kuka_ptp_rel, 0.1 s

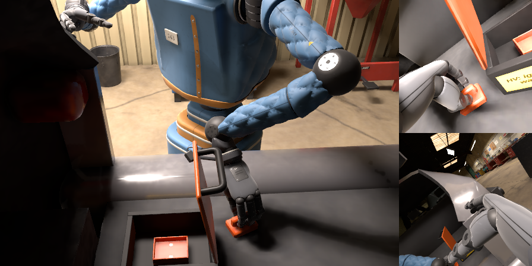R joints 32 55 -21 143 -117 29 -94, 440 -84 395, -7 99 -14, 99 9 11, 96, tips 17 -13 122, 29 106 124, 6 107 125, -18 107 121. L joints 90 63 -123 119 -152 93 -37, 441 441 39, 4 17 -98, -38 -91 -17, 12, tips 17 -34 123, 25 -63 125, 6 -63 125, -14 -63 121. Torso joints 206. Camera 927 748 705, -60 -54 -58, -66 75 -1

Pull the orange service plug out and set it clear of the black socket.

L: PTP_REL {A1 -0.01, A2 -0.18, A3 0.23, A4 -0.36, A5 0.56, A6 0.07, A7 0.08}
L: GRIP(13.5)
L: SET_thumb({thumb_x 0.1, thumb_y 1.2, thumb_z 0.4})
L: SET_index({index_x 0.1, index_y -1.3, index_z 0.3})
L: SET_middle({middle_x 0.0, middle_y -1.1, middle_z 0.3})
L: SET_ring({ring_x -0.1, ring_y -1.9, ring_z 0.3})
